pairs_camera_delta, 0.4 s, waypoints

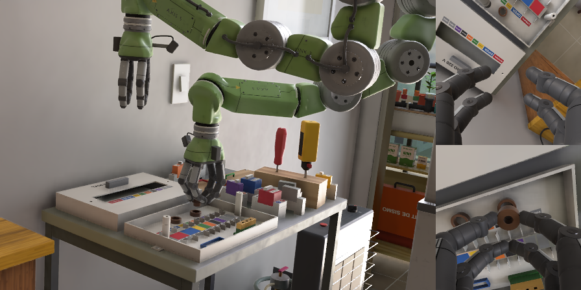R -39 126 1405, -7 98 21, 79 -7 61, 20, tips 19 -18 146, 18 18 146, -18 6 142, -18 -6 142. L -184 -98 1287, -8 97 21, 0 21 -98, 39, tips 18 27 146, 18 -28 147, -18 -28 147, -18 28 147. Base. Camera 1313, 8 -98 -21

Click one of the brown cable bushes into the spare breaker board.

R: position x=+0 y=+7 z=-1 rotation rx=+0.3 ry=-1.1 rz=+0.1 grip=-15 thumb thumb_x=+0 thumb_y=+13 thumb_z=-5 index index_x=+0 index_y=-19 index_z=-8 middle middle_x=+0 middle_y=-5 middle_z=-3 ring ring_x=+0 ring_y=+5 ring_z=-2 | L: position x=+0 y=+0 z=+1 rotation rx=+0.0 ry=+0.0 rz=+0.0 grip=-1 thumb thumb_x=+0 thumb_y=-1 thumb_z=-1 index index_x=+0 index_y=+0 index_z=-1 middle middle_x=+0 middle_y=+0 middle_z=-1 ring ring_x=+0 ring_y=+0 ring_z=-1 | base forward=+0 left=+0 turn_left=+0.0
